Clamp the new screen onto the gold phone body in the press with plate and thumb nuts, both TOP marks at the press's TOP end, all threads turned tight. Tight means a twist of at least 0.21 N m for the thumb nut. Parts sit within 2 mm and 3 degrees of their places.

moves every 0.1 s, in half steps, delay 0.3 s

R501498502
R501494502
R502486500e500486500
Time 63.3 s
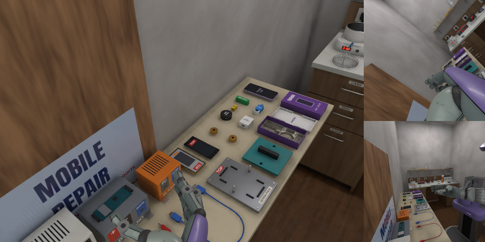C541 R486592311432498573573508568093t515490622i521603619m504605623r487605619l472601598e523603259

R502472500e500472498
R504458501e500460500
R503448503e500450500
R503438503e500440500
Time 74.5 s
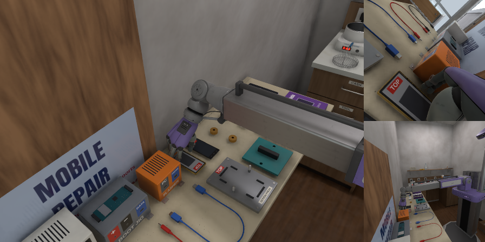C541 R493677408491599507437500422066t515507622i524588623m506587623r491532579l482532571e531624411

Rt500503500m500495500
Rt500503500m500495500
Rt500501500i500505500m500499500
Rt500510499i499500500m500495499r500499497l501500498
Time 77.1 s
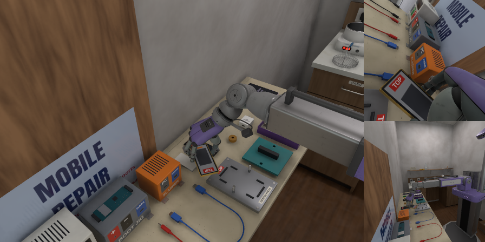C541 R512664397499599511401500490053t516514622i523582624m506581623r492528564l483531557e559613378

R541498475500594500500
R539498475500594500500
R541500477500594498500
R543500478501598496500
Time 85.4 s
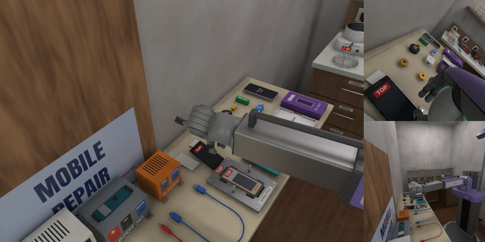C541 R525665404500600501562499578020t516530619i522566622m506565620r492529571l484530561e532614366

R509502488t498496504i501503502m500501503
Rm500497501
Rt500506500i500497500m500495500
Rt500507500i500494499m500495500
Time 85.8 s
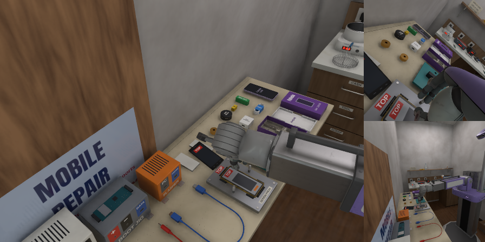C541 R538665388500600501562499578022t515529621i523565622m507565622r491530577l482531568e545613351

Rm500495500
Rt500504500m500495500
Rt500504500i500497499m500495500
Rt500505500i500496499m500495500
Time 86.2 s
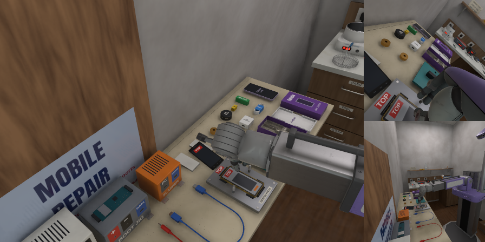C541 R537665388500600501562499578011t515535622i524561623m506559623r491531578l481532570e545613351

Rm500495500
Rt500505500i500502501m500497500
R500498502t500495500m500507500
R494498507t500491500i500507502m500512500
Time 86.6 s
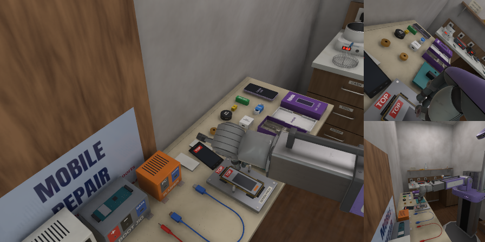C541 R537665388500600501562499578000t515540622i524556621m506553623r491531578l481532570e545613351

R487498517502502500500t500487500i500508501m500513500
R476498531502504499500t500487500i500511501m500512500
R465500541502504499500t500488500i500512501m500511500
R457500547502504499500t500488500i500512500m500512500
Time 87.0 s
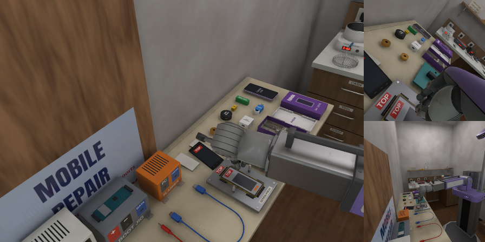C541 R536664389500600501562499578010t515536622i524561623m506560623r491531578l481532570e543613352

R457500549502504499500t500488499i500511499m500512499
R456498551502506499500t500488500i500511499m500512500
R456500551502506499500t500488500i500511499m500511500
R462504546502504499500t500489500i500511499m500511500
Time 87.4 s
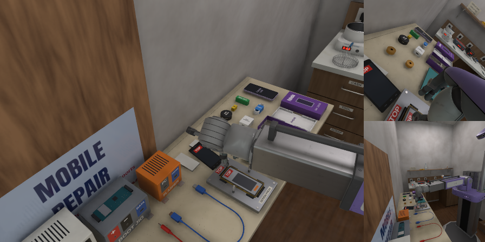C541 R529665397502600502565497576038t515521622i524575624m506574623r491531578l481532570e533614361

R470514536t500492500
R482530522502502500500
R491540510
R500536502
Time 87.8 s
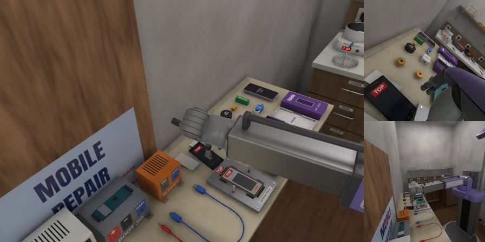C541 R520666407504600503567495574066t515507622i524588623m507588623r491531578l481532570e523616370

R502522499
R502508499
hold
hold
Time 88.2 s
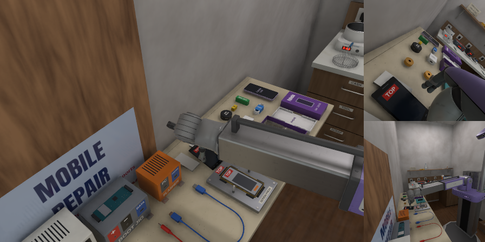C541 R518673409504600504568495573071t515505622i524590623m507591623r491531578l481532570e522622371

R502512500
R502524500
R502524500
R503512503
